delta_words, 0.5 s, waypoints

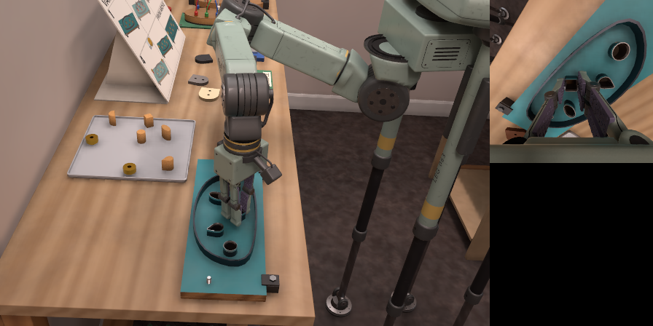R 23 645 707, 1 100 0, -71 1 -70, 22. Base. Camera 687, 3 60 80, 100 -6 0

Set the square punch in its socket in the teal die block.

R down 2 open 15 B500500500
